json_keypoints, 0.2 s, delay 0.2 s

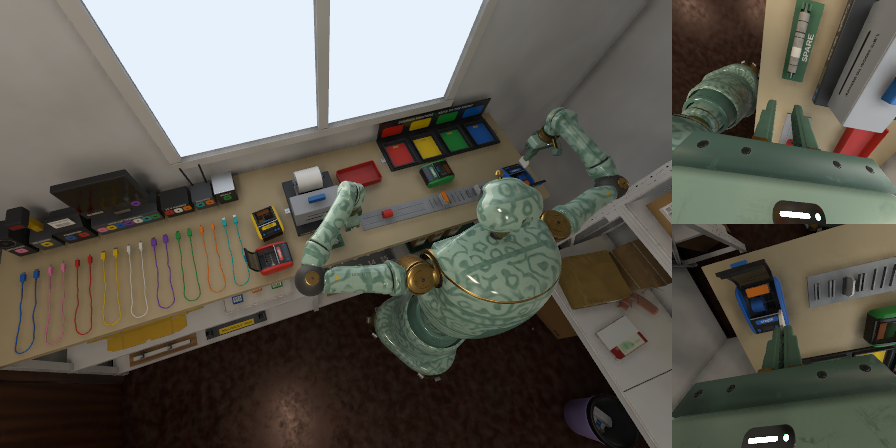R 422 -472 1017, 0 1 -100, 1 100 1, 3. L 372 348 997, -1 0 -100, 100 -3 -1, 23. Base. Camera -102 591 2043, 42 -18 -89, -33 -94 3
{"right": {"points": [422.1, -473.5, 1136.9, 421.9, -483.7, 1016.8, 422.1, -460.9, 1017.0]}, "left": {"points": [373.3, 348.3, 1117.3, 393.7, 347.5, 997.1, 351.1, 349.0, 997.4]}, "base": [0.0, 0.0, 0.000]}

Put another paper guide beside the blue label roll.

{"right": {"points": [422.7, -512.7, 1079.3, 422.5, -522.7, 959.3, 422.6, -502.7, 959.3]}, "left": {"points": [373.5, 348.6, 1117.1, 393.9, 347.9, 996.9, 351.2, 349.4, 997.2]}, "base": [0.0, 0.1, 0.000]}
